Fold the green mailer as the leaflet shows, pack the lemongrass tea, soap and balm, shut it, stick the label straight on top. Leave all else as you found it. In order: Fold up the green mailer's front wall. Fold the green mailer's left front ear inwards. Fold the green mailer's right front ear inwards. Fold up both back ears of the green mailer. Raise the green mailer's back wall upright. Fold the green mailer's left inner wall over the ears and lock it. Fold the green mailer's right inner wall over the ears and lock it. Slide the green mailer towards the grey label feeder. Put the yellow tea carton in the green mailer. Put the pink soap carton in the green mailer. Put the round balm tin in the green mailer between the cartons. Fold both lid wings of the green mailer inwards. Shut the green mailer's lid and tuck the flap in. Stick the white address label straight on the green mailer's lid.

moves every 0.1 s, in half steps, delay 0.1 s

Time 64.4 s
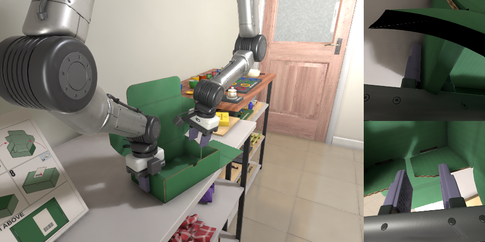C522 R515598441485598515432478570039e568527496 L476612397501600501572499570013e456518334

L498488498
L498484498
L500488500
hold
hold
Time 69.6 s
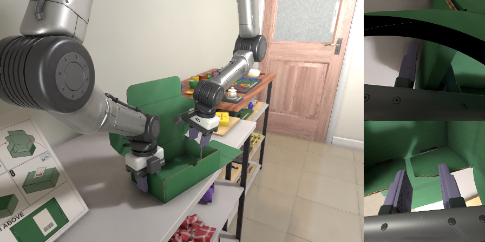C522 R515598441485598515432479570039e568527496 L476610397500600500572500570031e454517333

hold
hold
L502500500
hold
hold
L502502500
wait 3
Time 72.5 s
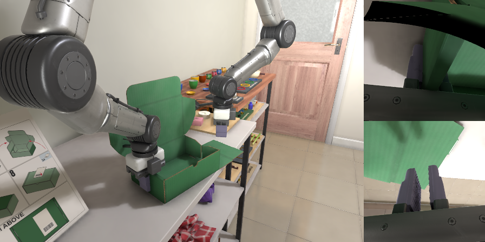C522 R538601459502600505524495597015e593515500 L476612397500600500572499570009e455517334

R526510522502540498500
R526510520502540500497
R526512520504538501500
R524512520504538499497
R519514516502538498500
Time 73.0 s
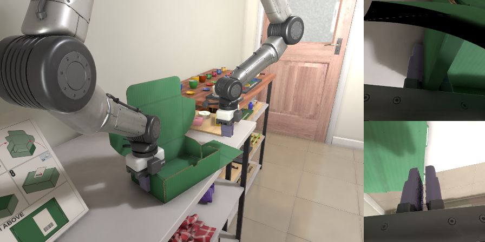C522 R545604465505600506559492581000e600512498 L476612397500600500572499570009e455518334

R516518512502534500500
R512532511502522500500
R510544508
R503544505e480514496
R500534500
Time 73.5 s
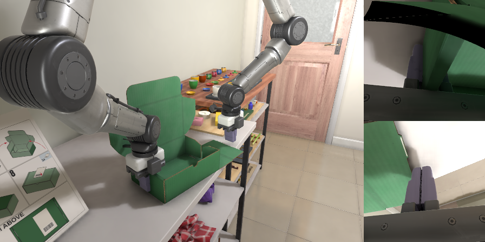C522 R548611467506600506571492569000e601512495 L476612397500600500572499570009e455518334

R498520500
hold
hold
R491500494
R484500488
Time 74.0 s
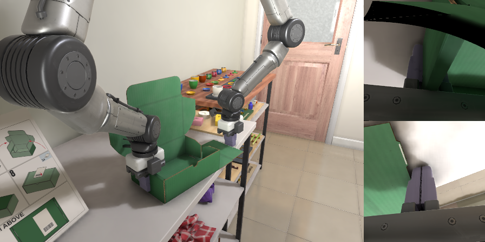C522 R548615467506600506571492570000e598514494 L476612397500600500572500570009e455517334

R484500490
R491498494
R489486494497500503500
R488472491495500505500
R488464489492500507500
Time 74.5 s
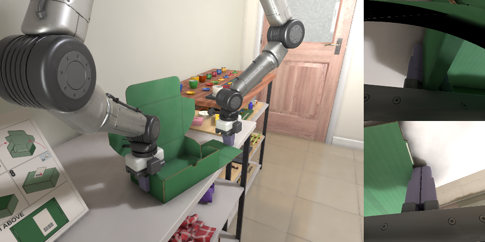C522 R546612466506600505571492570000e598514493 L476612397500600500572500570009e455517334

R485462484492500508500
R480462481492500508500
R476464476494500507500
R471468473
R473474476497500503500
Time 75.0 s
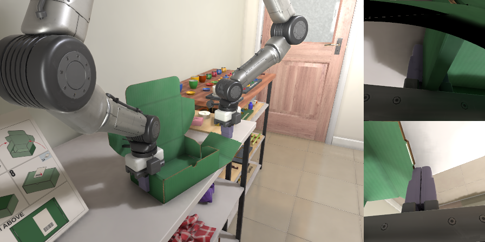C522 R542603462502600502572498570000e601512494 L476612397500600500572500570009e455517334

R505494505
R539520537e517478534
R546554543e503492525
R525574524
R502558502
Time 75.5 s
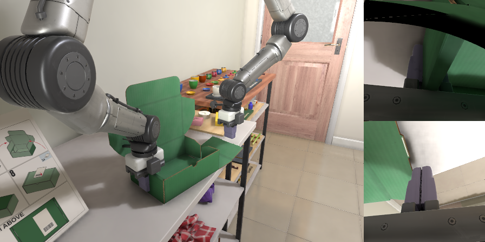C522 R547608467500600501572499570000e603510498 L476612397500600500572500570009e455518334

R492524492
R490492490
R488476489
R490468492
R486466487
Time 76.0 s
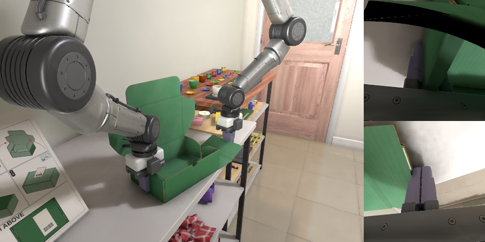C522 R545611465500600500572499570000e600513495 L476612397500600500572500570009e455518334

R483466484
R478468479498500502540
R476470478494500507540
R475472476489500512540
R478474479482500519540
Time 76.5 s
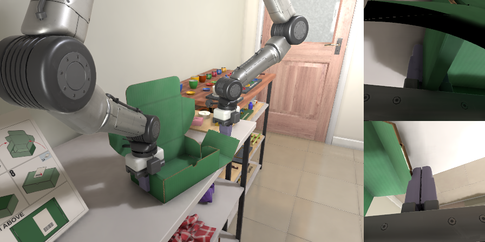C522 R541603461498600498572503570000e601512495 L476612397500600500572500570009e455518334

R478474481476500524540
R480474481476500525540e510482531
R474474478476500525540
R473480474476500524540
R470486471476500524534
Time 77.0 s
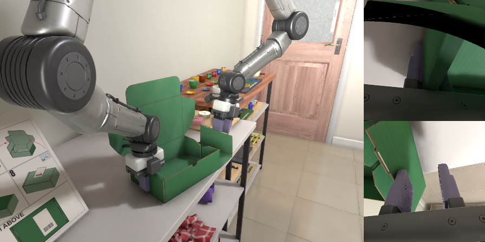C522 R535596455478595478568531567042e604508500 L476612397500600500572500570009e455518334

R468494470479500522500
R466500468481500520500
R466504468486500515500
R470504471489500512500
R481504482
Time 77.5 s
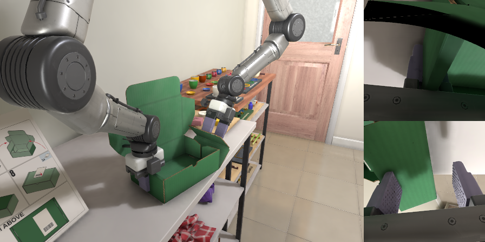C522 R527595447463585464561552560072e601509501 L476612397500600500572500570009e455518334

hold
hold
hold
R491504494498500502500
R483508486
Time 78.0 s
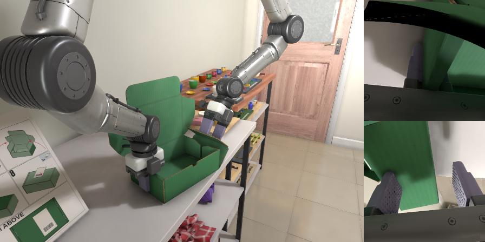C522 R525595446461584462560554559072e600511500 L476612397500600500572500570009e455518334

R476508480502500498500
R474508480505500495496
R474506478508500493500
R472506478508502493489
R473506476508502492500e477522466
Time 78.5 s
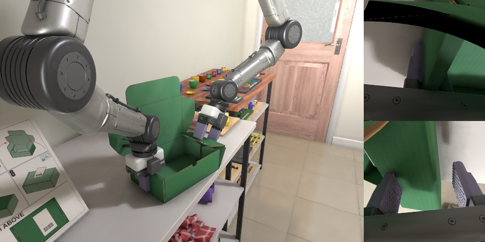C522 R519597440463586465561551560064e596516493 L476612397500600500571500570009e455518334

R474508478511500488488
R478510481514500485500
R481514484516500483492
R486518487518500481500
R493524494518500481491
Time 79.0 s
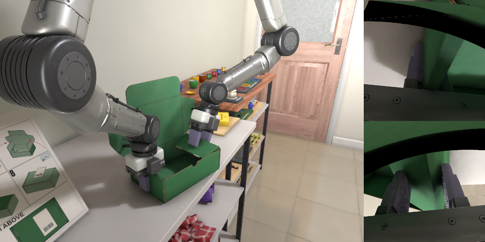C522 R514599435474593474566537565044e590521485 L476612397500600500571500570009e455518334

R498532498516500483500
R497540495511500488496
R500540498508500492500
R502540500505500495497
R502536500503500497500
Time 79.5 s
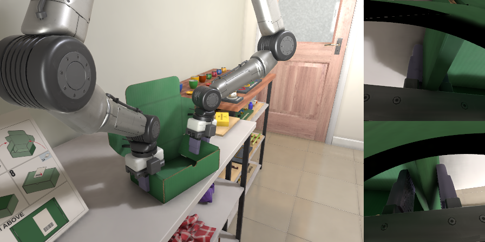C522 R514606436486598487570519569030e585524478 L476612397500600500571500570009e455517334

R500530500501500496500
R502518500
R500496500500500502500 L500500500500500500500
hold
hold
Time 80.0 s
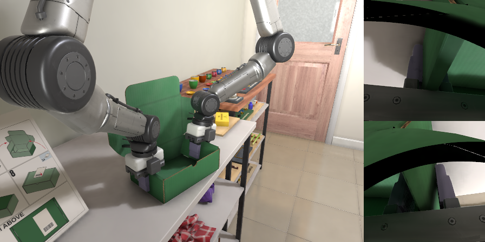C522 R514608436488598488570517569031e583525476 L476612397500600500571500570009e455518334

hold
hold
R502516500505500495500
R502532498511500488500
R502532498514500485500
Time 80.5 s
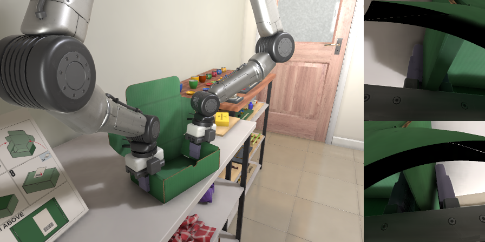C522 R514610436490599490571515569030e583525476 L476612397500600500572500570009e455517334

R502528500513500486503 L500500500
R502524498510500490500
R502514498
R502500498503500497500
R500488498503500497489
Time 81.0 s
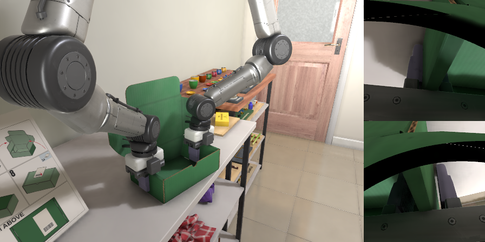C522 R515611436498600498572503570033e579527471 L476612397500600500572500570009e455517334

R500486498503500497500
R502490500503500497479
R505498505
R505498505
R503500503
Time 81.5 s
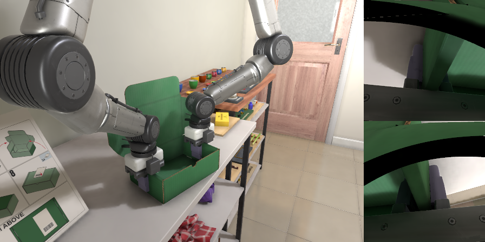C522 R516610437500600500572500570013e580526471 L475612397500600500572500570009e455517334

R503500503
hold
R502500500
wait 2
R502502500500500500497
R502502502
R502504502
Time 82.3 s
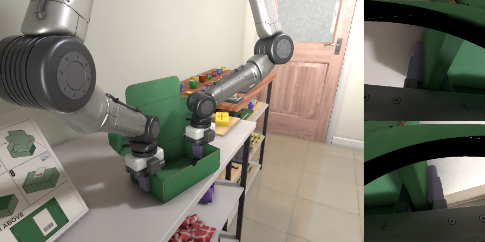C522 R516610437500600499572501570012e581526471 L476612397500600500572500570009e455517334

hold
hold
R500504500500500500497
hold
R500508500
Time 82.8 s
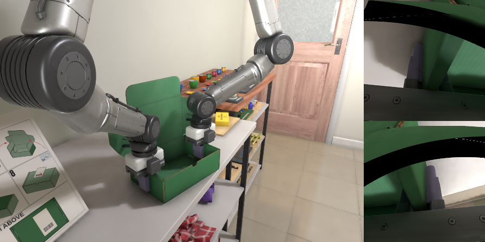C522 R517610438500600500572500570008e581526471 L476612397500600500572500570009e455517334

R500512500
R500518500
R500524500
R500530500500500500504e487506505
R500532500
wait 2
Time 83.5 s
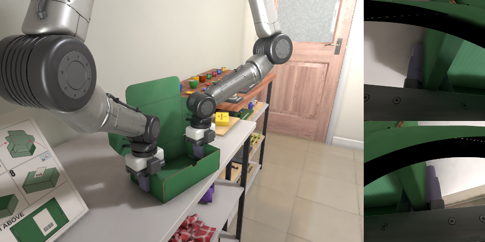C522 R517610438500600500572500570008e580526472 L476612397500600500572500570009e455517334

hold
hold
hold
hold
R502520502
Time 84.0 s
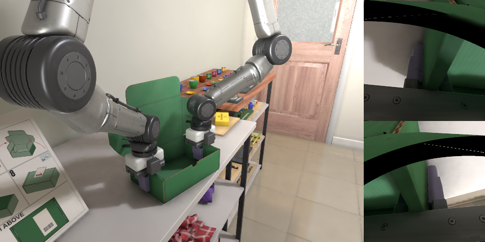C522 R516612437500600500572501570012e579527472 L476612397500600500572500570009e455517334

R502522502
R502524502
R502526502
hold
R502526502
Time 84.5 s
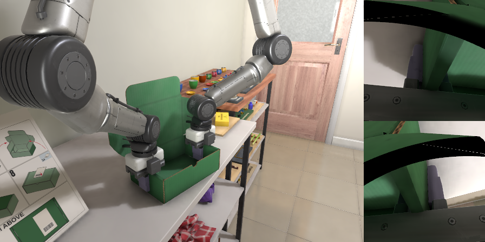C522 R516612437499600499572501570012e579527472 L476612397500600500572500570009e455517334

R502524502500500498518
R502512502
R502498502
R502488502
R500484502
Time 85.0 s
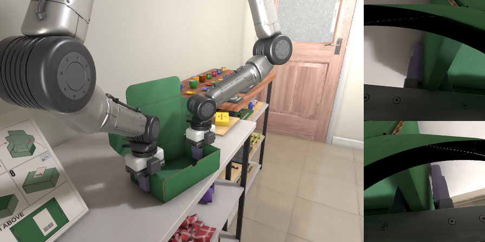C522 R517611438500600500572500570030e580527472 L476612397500600500572500570009e455518334

R500486500
hold
hold
hold
R500490500
R500474500
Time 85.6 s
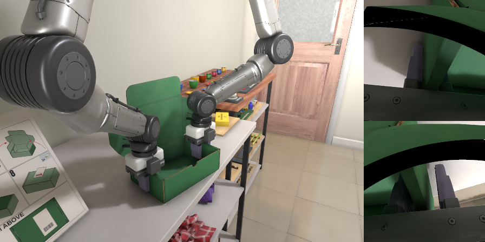C522 R517609438500600500572500570030e581526472 L476612397500600500572500570009e455517334

R500450500
R502430502
R512428519500506500500e535484518
R526438539502516500540e545478528 L500500502
R542462562502526500540 L499500514
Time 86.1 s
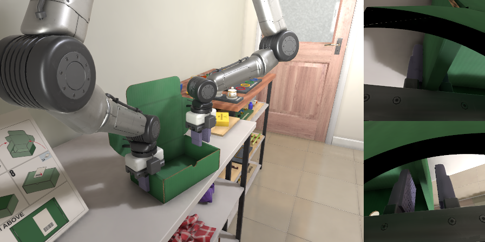C522 R517596439500600499573501569030e587524474 L476612397500600500571500570009e455517334

R552486579500534500540 L496500526500498500500
R559498588500538500538 L493502543500496500500
R560500589500538500500 L490502555500494500500
R559500587500536500500e553454548 L487500561500494500500
R559500588500536500500e549452549 L489500561500494500500
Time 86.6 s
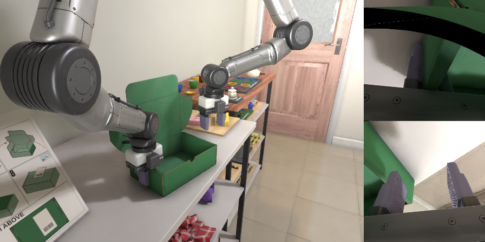C522 R530591458500600500589501546063e601514484 L474612405500600500570500572009e456520339

R556498590500536500500e543450546 L489500561500494500500
R557500588500538498500e540450541 L489500559500494500500
R550502591500538498500e532456542 L489502559500494500500
R539506592500536500500e522464540 L489502561500494500500
R526512598500532500500e509474541 L489502559500494500500
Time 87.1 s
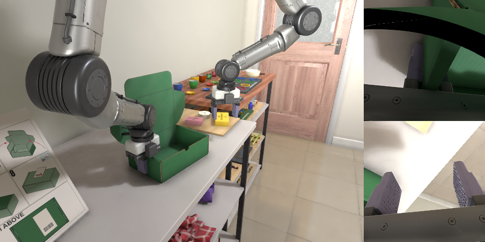C522 R544590481500600499599500514074e612502496 L471612420500600500566500575009e457525350

R512516603502528500500e497484540 L489502561500494500500
R501518598502526500500 L487502559500494500500
R495518587500522500500 L490502557500494500500
R495514562500516500500 L492502547500494500500
R495508540500508500500 L494502536500496500526
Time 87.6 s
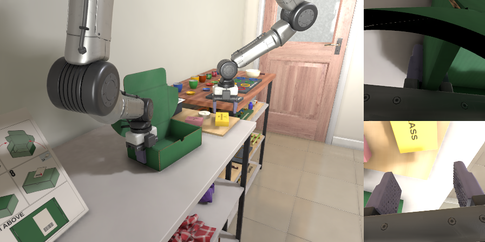C522 R547594505500600500599500489074e611498505 L468612435500600500562500578009e457529363

R499504516500504500500 L496502518
R499502506
hold
hold
hold
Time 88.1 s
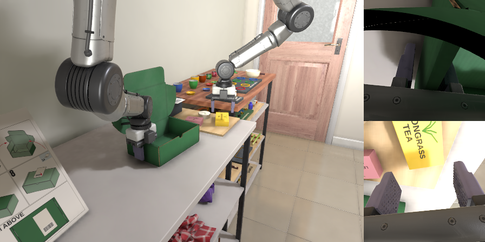C522 R546596511500600500599500485074e610499507 L467612440500600500561500579031e458530367

hold
hold
R502506511 L500492498
R505514524 L500478498
R508526547 L500454500
R510536557500502500497 L500434498e483492476
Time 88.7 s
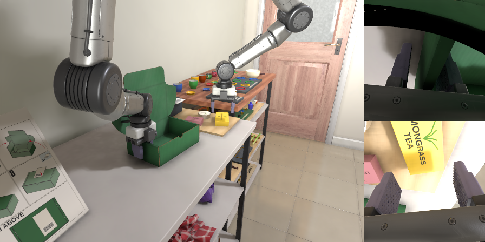C522 R547598515500600500599500485074e609499508 L467607440500600500561500579035e457530365

R505546550 L496420489502504498500
R504552528 L487418477504510499500
R502548509 L476434450507518495500
R502536500500500498497 L467454434510526492500
R498520500 L464470429512528492500
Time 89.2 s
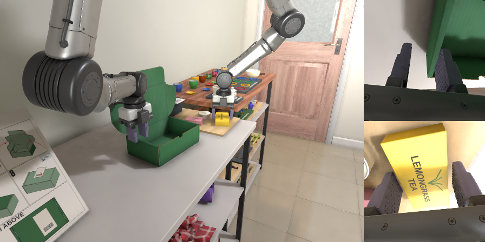C522 R548610522500600500599500484068e603505509 L463589431503600505569494572035e448524351

R498508498500500500497 L469476438511524494500
L481482455507518495500
R502498502500500500497 L489488473505512497500
L494494489
R500500500500500500497
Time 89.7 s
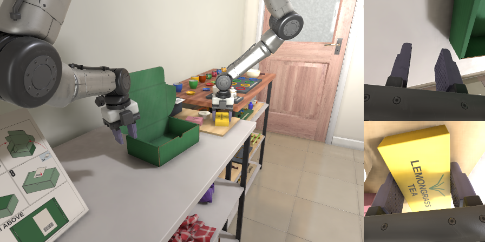C522 R548611522500600500599500484062e602505508 L458585421508599510579487561035e440516340

R500500500
hold
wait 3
L498502498
hold
L498500500
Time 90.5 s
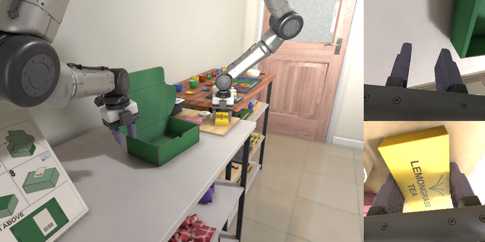C522 R548611522500600500599500484060e602505508 L458585421508599510579487561035e440516339

hold
hold
R500488500
R498472498
R488450489500494500500
R473438474500486500500
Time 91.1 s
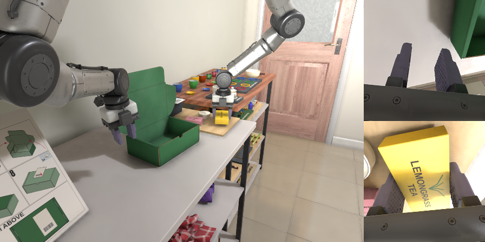C522 R548607522500600500599500484060e604504509 L458585421508599510579487561035e440516339

R449438454500476500500e503490513
R430448436500466500500e487510505
R420456427500462500500e474526498
R419460423500460500500
R419468423500462500500
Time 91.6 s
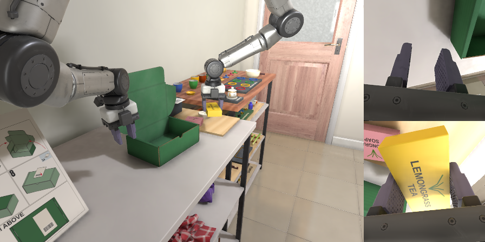C522 R533593508500600500599500510060e603503510 L458585421508599510579488561035e440516339

R415478422500464500500
R411492419500466500500
R413500420500466500500
R413502420498466502500e422552473
R413502420498466502500e418548474
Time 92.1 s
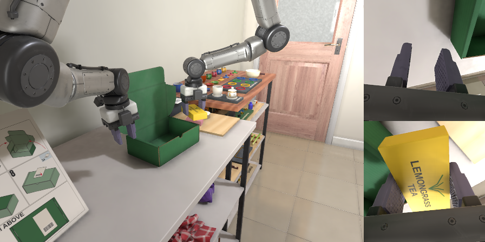C522 R511589487500600500591500541060e589517503 L458585421508599510579488561035e440516339

R413504422500466500500e413544469 L500500500
R415504420500466500500e412540462
R415504420500466500500e408534462
R415504422500468500500e406530461
R418504425500470500500e410522464
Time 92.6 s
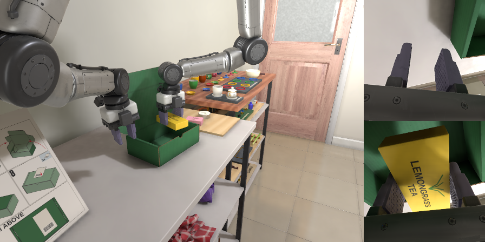C522 R489590466500600500575500567060e567528495 L458585421508599510579488561035e440516339

R429502433500474502500
R447502452500480502500
R468502470498486500500
R486500487
R495498495500498500500
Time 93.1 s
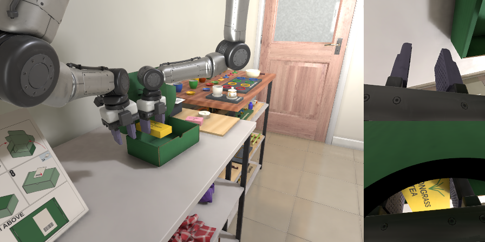C522 R475591453500600500561500579060e549531487 L458585421508599510579488561035e440516339

hold
hold
R500514500
R500530500
R500556498
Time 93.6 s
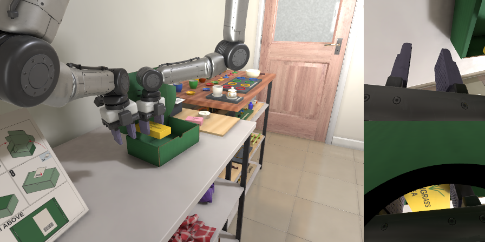C522 R475593453500600500561500579060e548531486 L458585421508599510579487561035e440516339

R498572498
R500572498
R500558500
R500542502
R500530502500500500509
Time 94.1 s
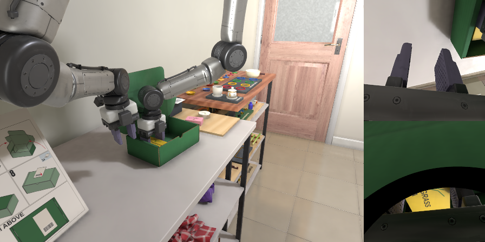C522 R475609452500600500561500579060e544532483 L458585421508599510579488561035e440516339

R500516502
R500506500
hold
hold
hold
R500486500e502500511
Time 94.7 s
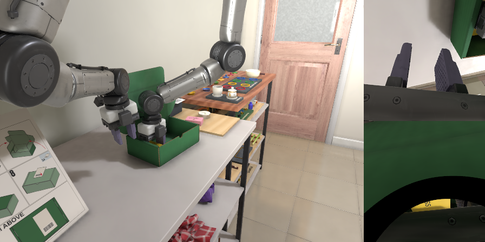C522 R475612453500600500561500579069e543532482 L458585421508599510579487561035e440516339

R500470500
R500442502
R503422503
R515416518500498500500
R529424537500494500497
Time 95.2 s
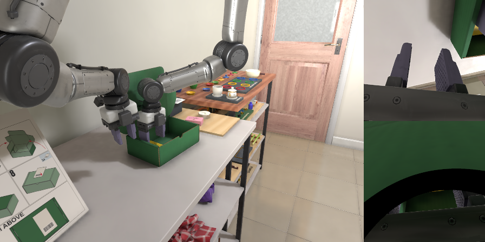C522 R475599453500600500561500579069e546532485 L458585421508599510579487561035e440516339

R548452564500490500500e553484565
R562480583500486500500e561476577
R572496593500486498500e568470580
R574500594500486498500e569464577
R570500593500486500500e566458574
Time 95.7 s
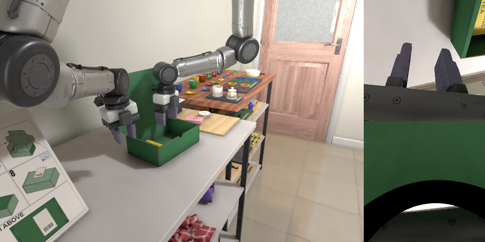C522 R489590471500600500553500585066e560527501 L458585421508599510579487561035e440516339

R570500593500484500500e564452571
R570504593500484500500e561448569
R572508591500486500500e556446563
R570514593500486500500
R568518591500484500500
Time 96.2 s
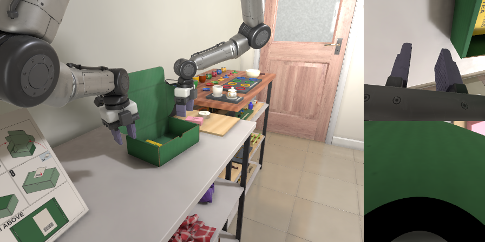C522 R506591495500600500541500591066e576515519 L458585421508599510579487561035e440516339

R564518583500486500500
R558516574500488500500
R543512554500490500500
R525508534
R511504515
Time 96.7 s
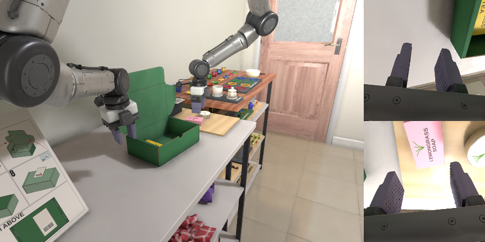C522 R521595514500600500530501595066e586502530 L458585421508599510579487561035e440516339

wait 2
R500500500
R498502500
R493508503500498500500
R487516503
R478530506
